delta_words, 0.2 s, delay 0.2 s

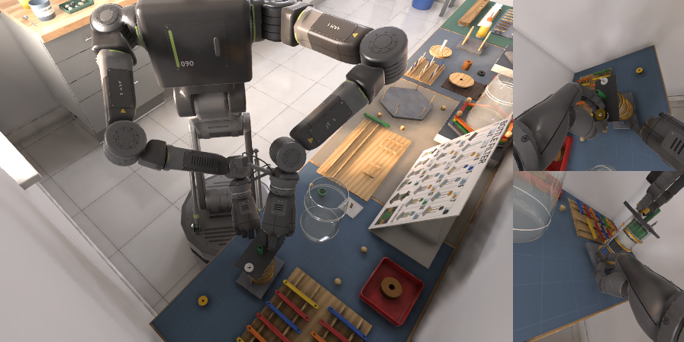R -24 883 428, 5 98 -19, 23 -20 -95, 0, tips 32 78 95, 29 110 121, 6 40 64, -10 37 59, -22 37 54. L 24 725 353, 0 100 0, 19 0 98, 19, tips 16 -29 124, 24 -64 125, 7 -63 125, -10 -43 56, -22 -42 51. Base. Camera 893, -1 79 61, 100 2 0

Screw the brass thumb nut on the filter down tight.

R left 2 down 5 away 2 tipaway 1 tipleft 1t500500500i499492504m500500501r500500500l500500501 L left 1 down 1 ccw 39 open 7t500504500i500496500m500496500r500500500l500500500 B500500500
